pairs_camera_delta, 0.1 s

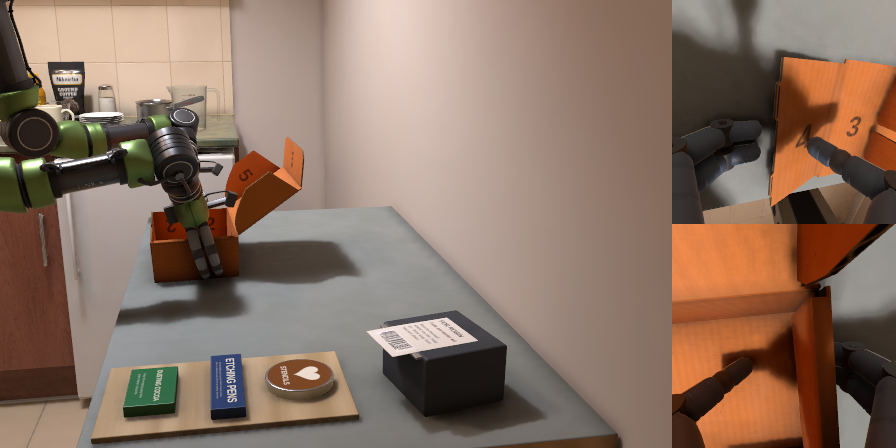R -229 81 1310, 26 93 26, 22 21 -95, 58, tips 0 -38 136, 12 37 137, -12 37 137. L -334 -9 1628, 8 100 -3, 22 -5 -97, 39, tips 0 29 129, 12 -27 130, -12 -28 131. Base. Camera 444, 0 -96 -27

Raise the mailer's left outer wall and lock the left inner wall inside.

R: position x=+0 y=+10 z=+2 rotation rx=-1.8 ry=+0.3 rz=+0.0 grip=+10 thumb thumb_x=+0 thumb_y=-9 thumb_z=+3 index index_x=+0 index_y=+0 index_z=+0 middle middle_x=+0 middle_y=+0 middle_z=+0 | L: position x=+6 y=+6 z=-16 rotation rx=+1.5 ry=-0.1 rz=+0.5 grip=+1 thumb thumb_x=+0 thumb_y=+0 thumb_z=+0 index index_x=+0 index_y=+0 index_z=+0 middle middle_x=+0 middle_y=+0 middle_z=-1 | base forward=+0 left=+0 turn_left=+0.0
